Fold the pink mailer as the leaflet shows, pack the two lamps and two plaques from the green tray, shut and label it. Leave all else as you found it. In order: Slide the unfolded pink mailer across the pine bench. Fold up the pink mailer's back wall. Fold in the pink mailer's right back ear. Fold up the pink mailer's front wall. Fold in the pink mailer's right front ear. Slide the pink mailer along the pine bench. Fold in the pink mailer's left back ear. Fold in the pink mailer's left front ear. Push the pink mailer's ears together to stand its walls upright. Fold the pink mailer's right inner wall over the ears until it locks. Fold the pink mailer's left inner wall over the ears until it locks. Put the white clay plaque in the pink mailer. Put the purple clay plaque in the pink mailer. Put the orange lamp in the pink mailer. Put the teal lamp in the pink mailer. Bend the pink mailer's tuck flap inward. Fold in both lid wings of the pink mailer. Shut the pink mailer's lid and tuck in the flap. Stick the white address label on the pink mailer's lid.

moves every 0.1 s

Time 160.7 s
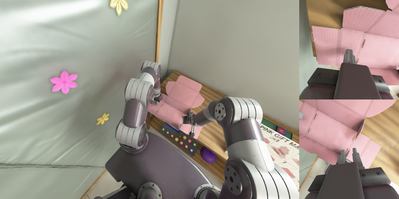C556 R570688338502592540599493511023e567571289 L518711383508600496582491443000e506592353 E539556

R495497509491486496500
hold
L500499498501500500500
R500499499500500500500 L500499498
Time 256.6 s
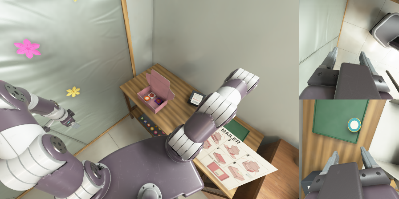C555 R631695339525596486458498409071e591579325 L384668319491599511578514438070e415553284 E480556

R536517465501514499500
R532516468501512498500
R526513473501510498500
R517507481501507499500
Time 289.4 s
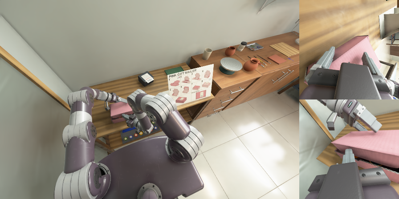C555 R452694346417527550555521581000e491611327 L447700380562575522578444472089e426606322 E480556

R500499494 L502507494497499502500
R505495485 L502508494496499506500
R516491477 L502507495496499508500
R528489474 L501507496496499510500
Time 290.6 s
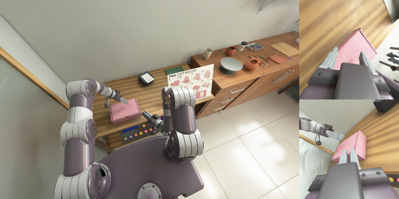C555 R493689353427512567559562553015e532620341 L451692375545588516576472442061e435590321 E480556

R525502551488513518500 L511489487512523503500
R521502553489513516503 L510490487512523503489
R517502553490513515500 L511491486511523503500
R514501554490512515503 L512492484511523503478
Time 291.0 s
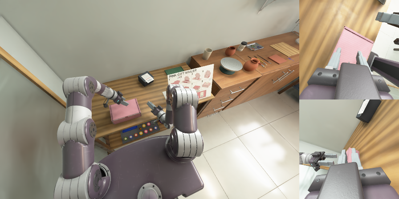C555 R502691377438508578548582530021e539620346 L457687370546587516552488416036e438583319 E480556

R511501555490512514500 L513497478511521503500
R510501554490512513503 L513502473510518503472
R509501554491511513500 L512511468506512502500
R509501555491511513503 L510518466
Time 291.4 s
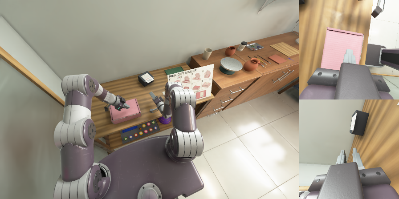C555 R506692402449507586533594511027e537619349 L463690359547587517533500406000e440578318 E480556

R509501554490511513500 L506521478
R508501554490511513503 L502520491
R508501554490511514500 L500517498
R507501550491511513500 L499512499
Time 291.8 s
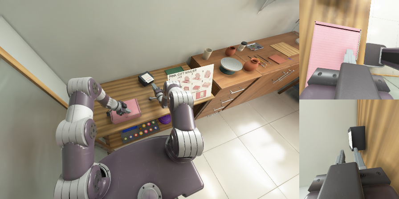C555 R510693426461511591512599493030e535620352 L464699355547587516532500405000e441583319 E480556

R504500530494507507500 L499507499
R501499509 L499501499
L496485504
L491468512
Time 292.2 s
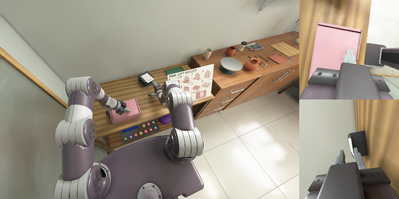C555 R511693431464513592508599489030e534621353 L463694357547587516533500405000e440582319 E480556

R498498499 L484464521
L479470526
L475474530
L475477529
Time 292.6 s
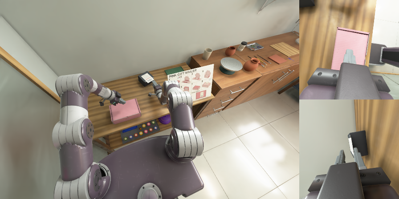C555 R511693431464513592509599489030e534621353 L453682368547587516532500405000e436577317 E480556

L484486518
L495495505
R500498498
hold
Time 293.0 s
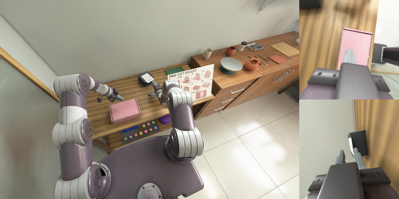C555 R511693431464513592509599489030e534621353 L450680371547587516532500405000e434578316 E480556

hold
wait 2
R499498498
L500499498
hold
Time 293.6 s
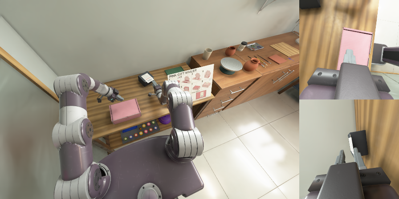C555 R511693431464513592509599489030e534621353 L450680371547587516532500405000e434578316 E480556

hold
hold
R495508512500499500500
R490515524500498500500
R487511525
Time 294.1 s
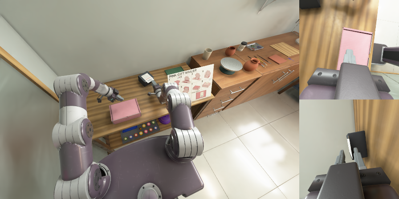C555 R508696436462513592509599489030e533627353 L450680371547587516533500405000e434578317 E480556

R486504520
R490500512500500500500
R495498504 L499499498501500499500
R498498500
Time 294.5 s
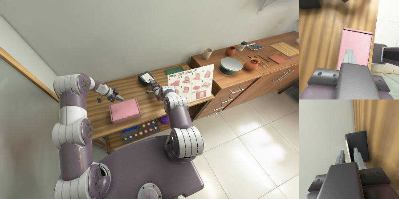C555 R504698442462513592509599489030e531632352 L450680371547587516532500405000e434578316 E480556

L500499499500500500500
hold
R500499500500500500470
hold
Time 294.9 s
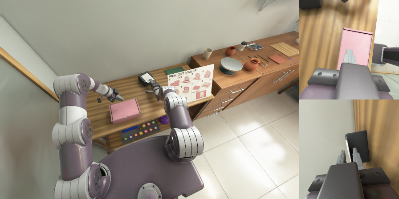C555 R504698442462513592509599489009e531632352 L450680371547587516532500405000e434578316 E480556

hold
hold
R501501498
R504496494
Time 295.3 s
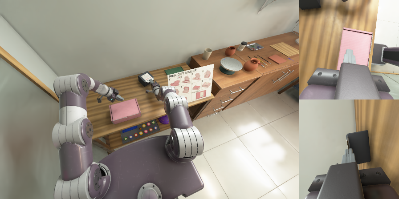C555 R504697443462512592508599490000e531632352 L450680372547587516532500405000e434578317 E480556

R507489488
R506475479500501500500
R501466471500502500500
R491472462500503500500
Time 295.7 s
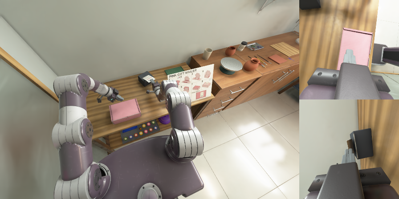C555 R506688434464513592508599489000e531617353 L450680371547587516532500405000e434578316 E480556

R481485455500504500500
R477493451501505500500
R476495451501506499500
R476496450501506499500
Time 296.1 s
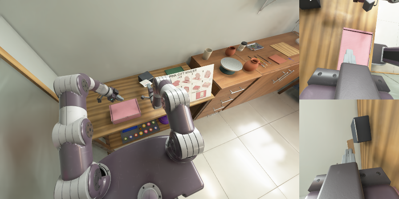C555 R498684414471514595508599488000e518609348 L450680371547587516532500405000e434578316 E480556

R476497450501506500500
R476498451501506500500
R475498451501505500500
R475498451501505500500
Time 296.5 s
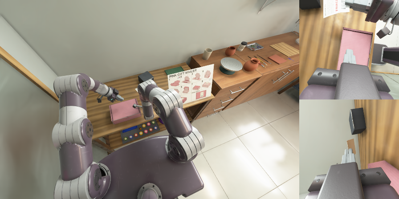C555 R488683393478513597507599488000e500607337 L450680371547587516532500405000e434578317 E480556

R475499450500506500500
R475499451500506500500
R474499451501506500500
R474500452501506500500
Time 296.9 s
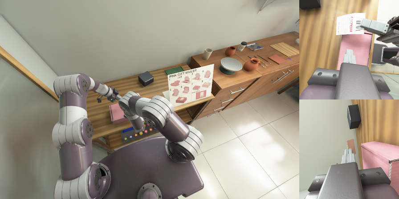C555 R479683375486514598506599487000e481608316 L450680371547587516532500405000e435578317 E480556

R472503455500505500500
R467509465500504500500
R464513476500503500500
R477510488500502500500
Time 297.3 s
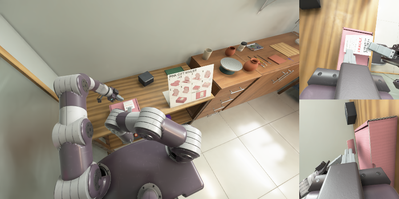C555 R464687357493513599505599487000e471611298 L450680372547587516532500405000e435578317 E480556

R492503496
R500500499
hold
hold
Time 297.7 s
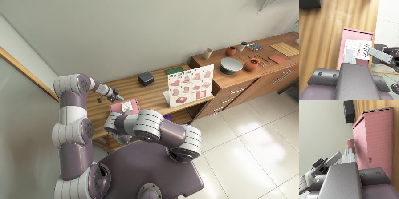C555 R462688356494513599505599487000e471612296 L450680372547587516532500405000e435578317 E480556

hold
R502499500
hold
L501499499
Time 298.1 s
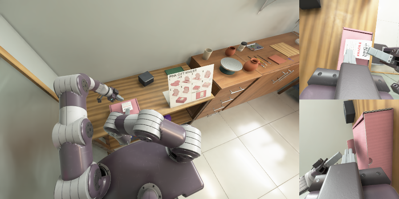C555 R462688356493513599505599487000e471612296 L450680372547587516532500405000e435578317 E480556

hold
hold
R500505499 L510511504500499500500
R499511499 L518523509500498500500
R500514498 L517530508
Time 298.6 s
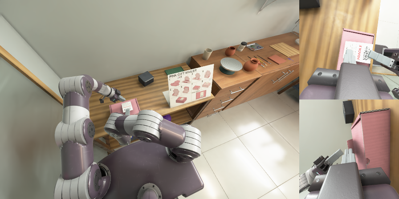C555 R462691356494513599505599487000e471615296 L454685374547587517534500406000e437582319 E480556

R501514496 L512529504
R500509496 L506524500
R500502498 L502518499
L501515499
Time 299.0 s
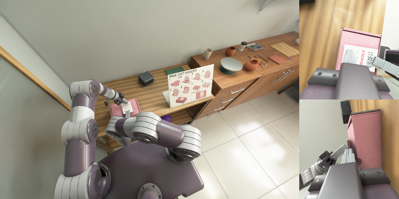C555 R461695355494513599505599487000e471619295 L457696375547587517534500406000e438591322 E480556

L501512500
L501506500
R501499499500500500510 L501504500
R501498499500500500509
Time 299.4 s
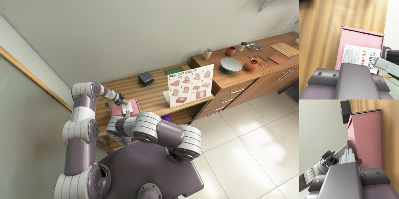C555 R461695355493513599504599487002e471619296 L457698375547587517534500406000e438594323 E480556

R501496499500500500510
hold
R502498498500499500500
R510497489500495500500
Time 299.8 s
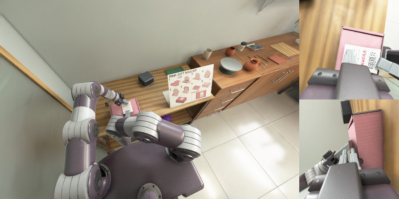C555 R461694355493513599505599487012e471618296 L457698375547587517534500406000e438594323 E480556

R521494481500491500500 L501503499
R531490487501489500500 L501495498
R537487498501489500511 L502486495500500501521
R539486506500491500500 L507483484
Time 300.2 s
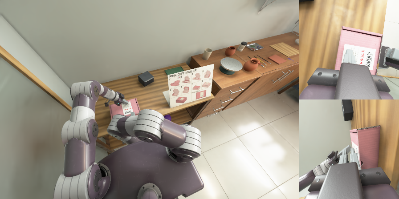C555 R474690350478513597507599488021e475615296 L457695374547587517534500406003e438591322 E480556

R539486511500492500521 L511488470500500500525
R538486515501493500500e527501553 L511500468
R537488518501494500518e538501561 L509512473
R536489521500495501500e557497559 L506518484
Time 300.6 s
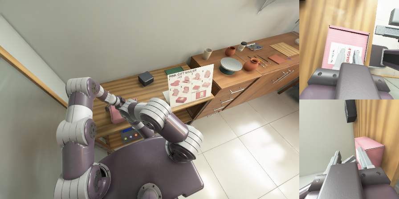C555 R489685357467514594509599489060e486614318 L461695363547587518534501406028e440584320 E480556

R534489520500495501500e568491549 L503516494
R522492511e547493527 L501509498
L501504498
R500499501 L500494498
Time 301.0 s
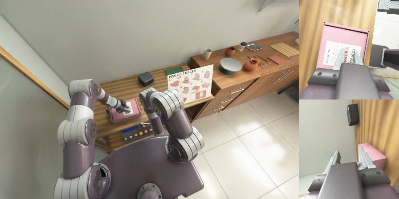C555 R498683363463513592508599489060e504613331 L461699362547587518534502406028e439587321 E480556

L500482497499500500518
L497468495
L492463490499500500523
L482468484
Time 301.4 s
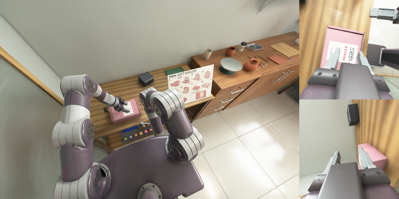C555 R498683362463513592508599489060e505612331 L460688359546587518534501406056e439577316 E480556

L472475480500500500510
L467480478
L466482477499501500509
L467482477
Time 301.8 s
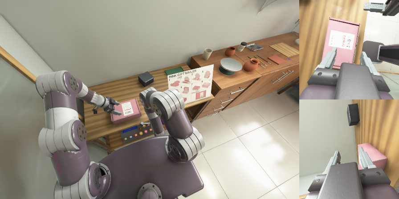C555 R498683363463513592508599489060e505613331 L449680351546587518535501406076e431567309 E480556

L469483479
L481489486500500500500
L493496495
hold
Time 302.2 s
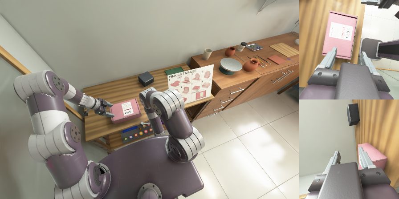C555 R499683363463513592508599489060e505613331 L439674345547587518534501406075e425563304 E480556

hold
hold
hold
hold
